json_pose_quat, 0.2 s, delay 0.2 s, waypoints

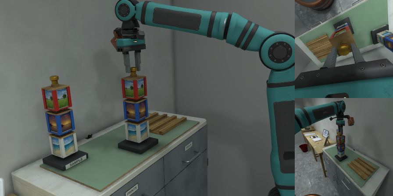R 650 -60 344, 0 0 -100, 55 84 0, 41. Camera 311 1012 520, 25 -93 -26, -97 -24 -6
{"arm": {"position": [0.650, -0.060, 0.344], "rotation": [0.002, -0.285, -0.958, 0.002], "gripper": 0.041}}

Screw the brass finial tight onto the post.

{"arm": {"rotation": [0.001, 0.083, -0.997, 0.001], "gripper": 0.001}}
